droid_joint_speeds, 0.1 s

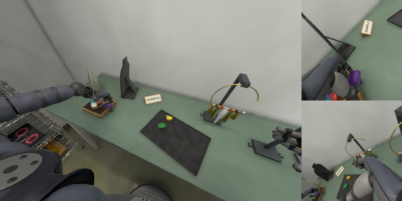R joints -33 45 65 142 -72 64 -115, 334 -279 356, 20 94 -28, 95 -26 -16, 96, tips 15 -12 123, 21 106 124, 4 106 125, -13 107 122, -28 104 102. L joints 59 87 -75 100 87 -37 -2, 492 464 108, -1 0 -100, -97 25 1, 23, tips 15 -20 125, 15 -74 125, 7 -44 66, -10 -41 59, -22 -41 54. Torso joints 834. Base. Camera 127 26 619, 68 22 -70, 31 -95 0

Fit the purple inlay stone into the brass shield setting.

[0.00, -0.01, 0.01, 0.00, 0.00, 0.00, 0.00, 0.00, 0.000, 0.000, 0.000, 0.000, 0.000, 0.000, 0.000, 0.000, 0.000, 0.000, 0.000, 0.000, 0.000, 0.000, 0.000, -0.06, -0.05, 0.03, -0.36, -0.55, 0.00, 1.08, 0.91, 0.000, 0.000, 0.000, 0.000, 0.000, 0.000, 0.000, 0.000, 0.000, 0.000, 0.000, 0.000, 0.000, 0.000, 0.000, 0.000, 0.000, 0.000, 0.00]
